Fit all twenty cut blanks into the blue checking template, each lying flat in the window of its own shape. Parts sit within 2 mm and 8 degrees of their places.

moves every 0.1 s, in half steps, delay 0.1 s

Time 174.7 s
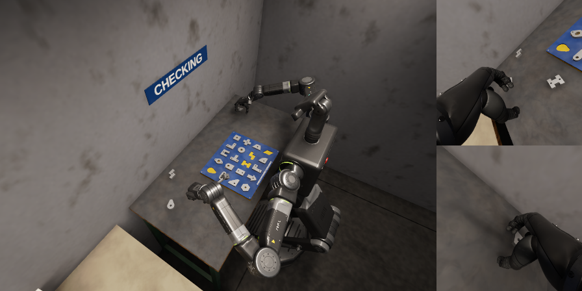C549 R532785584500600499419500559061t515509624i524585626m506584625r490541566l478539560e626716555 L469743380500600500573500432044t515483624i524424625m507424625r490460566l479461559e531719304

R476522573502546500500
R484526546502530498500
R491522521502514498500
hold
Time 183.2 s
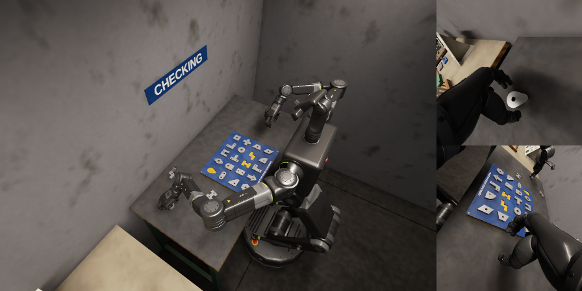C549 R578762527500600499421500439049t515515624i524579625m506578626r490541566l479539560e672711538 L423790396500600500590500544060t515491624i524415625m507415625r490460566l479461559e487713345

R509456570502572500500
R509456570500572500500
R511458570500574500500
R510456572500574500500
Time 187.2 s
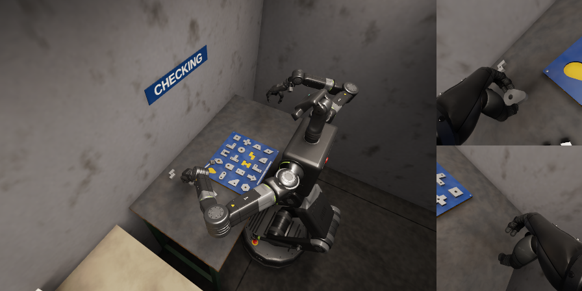C549 R583744556499600500408500538049t515515624i524579625m506578626r490541566l479539560e680711531 L455781430500600500565500424032t515476624i525429625m506428625r490459557l478459551e490708339

L566490576500580498500i498512497e479486539
R500500500500500498500 L566496576500580498500t502478494m500513496r500498499e475494549
L565504575500578498500m499512496e472502561
L559512569502574498500e474512561
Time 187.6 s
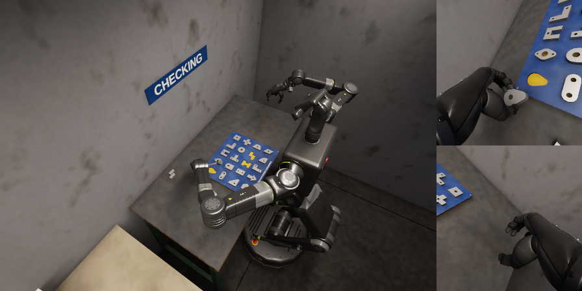C549 R583744556500600500408500538049t515515624i524579625m506578626r490541566l479539560e680711531 L467780442500600500524500403032t514477624i525430625m507429625r490457556l478458551e487707345

R498500498 L553520558502564498500i498511497e476522559
L539520544502548500500
L525528526500530500500t503476493i498512497m500513496
L511522512500514500500
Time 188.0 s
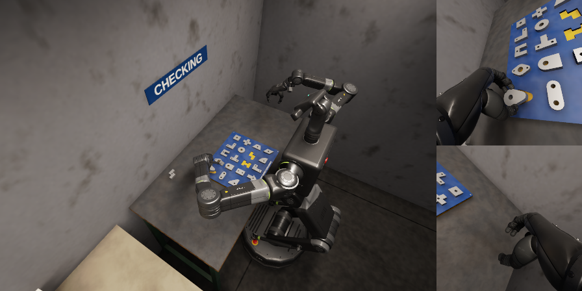C549 R583744556500600500408500538049t515515624i524579625m506578626r490541566l479539560e680712531 L477785453500600500484500401032t514477624i524430625m505429625r490457556l478458551e482711357

L504518503t503475493
L500508500i498513497
hold
hold
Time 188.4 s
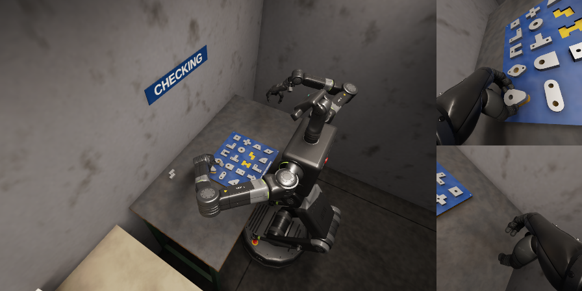C549 R583744556500600500408500538049t515515624i524579625m506578626r490541566l479539560e680712531 L477787454500600500482500402032t515477624i524430625m505429625r490457556l478458551e482712358

hold
L499506496500504498500
L499510496503506496500
L499514496t502476493i498512497m501512496
L498510498500502500500
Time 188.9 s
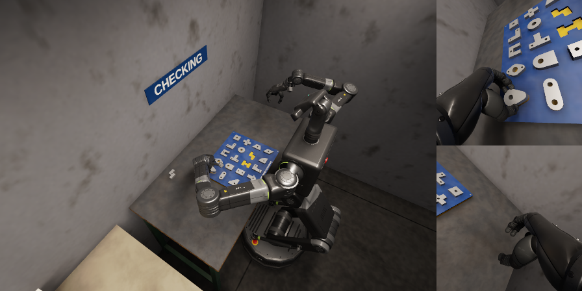C549 R583744556500600500408500538049t515515624i524579625m506578626r490541566l479539560e680712531 L477788453501600500480500402032t515477624i524430625m505429625r490457556l478458551e482714358

hold
hold
hold
L500500500t501488497i499506498m500506498
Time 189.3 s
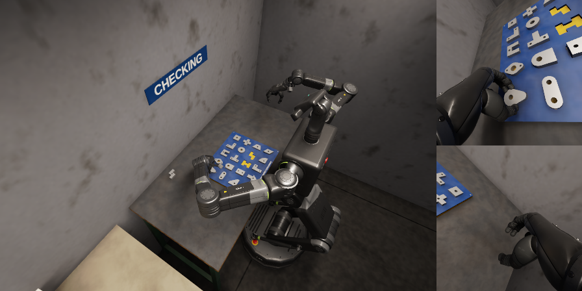C549 R583744556500600500408500538049t515515624i524579625m506578626r490541566l479539560e680712531 L477790453501600500479500402033t515477624i524430625m506429625r490457556l478458551e482715359

L500502500t501500500i500501500m500501500
L500500498t500501500i500499500m500499500
L498496498t500501500i500498500m500498500
L498484498t500501500i500498500m500497500
L496470499t500502500i500497500m500497500
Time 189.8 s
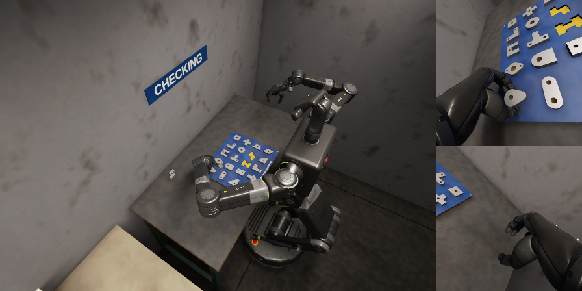C549 R583744556500600500408500538049t515515624i524579625m506578626r490541566l479539560e680712531 L477790453501600500479500402037t515479624i525428625m506427625r490457556l478458551e482715359

L484460496500492498500t500508500i500492500m500492500r500502504l500501503
L467460493500482498500t500512500i499488500m500488500
L435468491500464500500m500491500r500502507l501502506e503472492
L409480488500448502500i499494500r500500504l500501504
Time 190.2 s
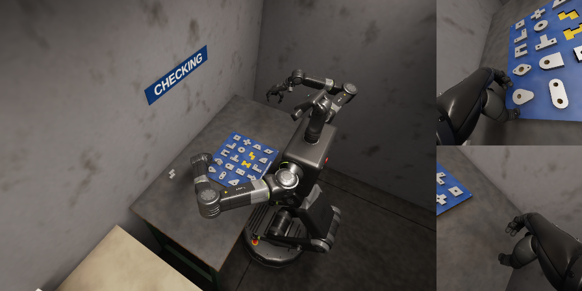C549 R583744556500600500408500538049t515515624i524579625m506578626r490541566l479539560e680712531 L471782453502600500490500400058t515489624i524417625m506416625r490459560l478459554e483711357

L389494485498438502500r500500504l500500503
L383506484498434500500r500500502l500500502
L379510486500432500500r500500502
L379512486500432502500r500500502e491488535
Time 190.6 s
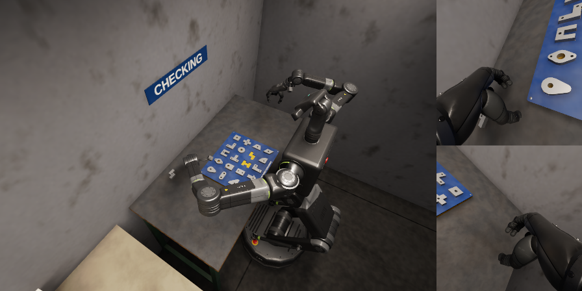C549 R583744556500600500408500538049t515515624i524579625m506578626r490541566l479539560e680712531 L450782450502600500532499405062t515492624i524415625m506415625r490459564l478460558e482708359

L379512486499430504500l501500501e490486545
L383512484499432504500r500501501e489492551
L391514485500438502500r500501501e491500553
L403518487500446502500l500501501e491512555
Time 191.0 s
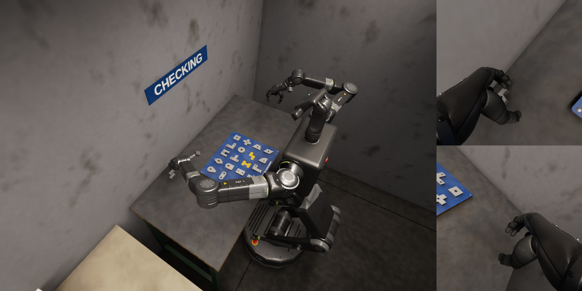C549 R583744556500600500408500538049t515515624i524579625m506578626r490541566l479539560e680711531 L430784448501600500566500425062t515492624i524415625m506415625r490459565l479460559e481706365

L429524490498460502500
L454528494498474502500
L478520497500488502500
hold
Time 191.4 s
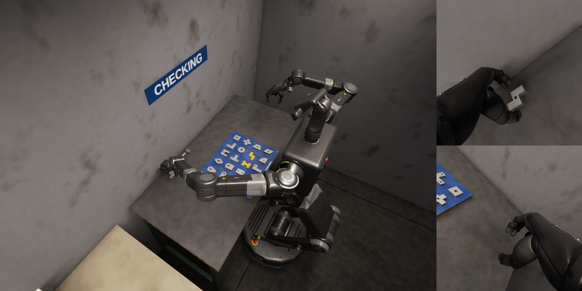C549 R583744556500600500408500538049t515515624i524579625m506578626r490541566l479539560e680711531 L417789447501600500582499443062t515492624i524415625m506415625r490460566l478461559e480710375

hold
hold
hold
L500512498t500497500i500503500m500503500
L501524496t500491500i500508500m500508500
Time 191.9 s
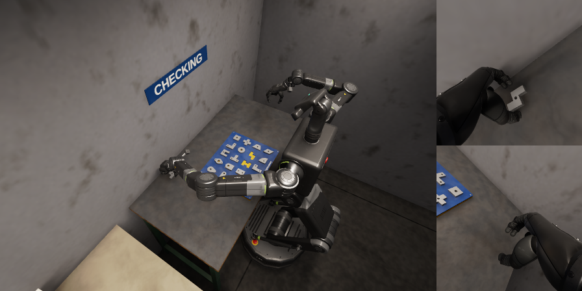C549 R583744556500600500408500538049t515515624i524579625m506578626r490541566l479539560e680711531 L417790447500600500582500443062t515492624i524415625m506415625r490460566l478461559e480710375

L501524496t500487500i500512500m500512500
Lt500488500i500512500m500512500
Lt500490500i500511500m500511500
Lt500496500i500505500m500505500
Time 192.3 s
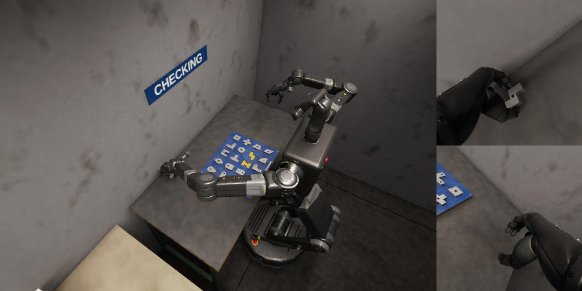C549 R583744556500600500408500538049t515515624i524579625m506578626r490541566l479539560e680711531 L417793447500600500582500443037t515480624i524427626m506428625r490460566l478461559e480712375

L500496498m500502499
L502494498t502483495i499509497m500506497r500500498l501499498
L516480502500498500500t503471491i498515496m499511495r500500497
L535464509t503471491i498516495l501499497
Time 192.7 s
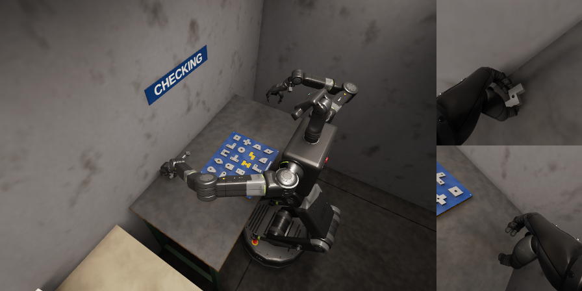C549 R583744556500600500408500538049t515515624i524579625m506578626r490541566l479539560e680711531 L417793447500600500582500443032t514477624i524427626m506434624r490460565l479461558e480711375

L568460519t504475492i497521495m500509497r500500497
L597466525t506478493i497524494m500505499r500500497l500500498e505456476
L619474532t506481495i497520496m500502501l500500498
L625476533t506483496i497519496m500498502r500500497l500500498
